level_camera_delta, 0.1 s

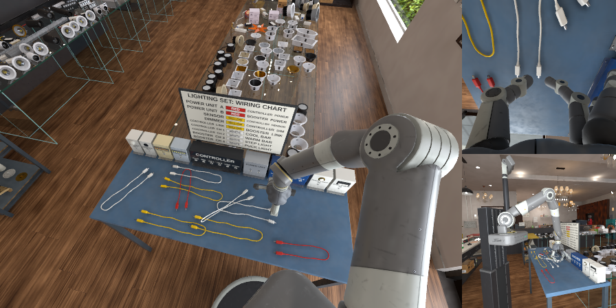R 196 898 368, 3 100 -4, 23 3 97, 22, tips 0 -24 176, 30 125 157, 0 22 178, -30 124 158. Base. Head 48 54. Camera 968, 0 81 59, 100 0 0

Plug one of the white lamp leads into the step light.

R497509500500499500501t500501500i500499500m500500500r500502499
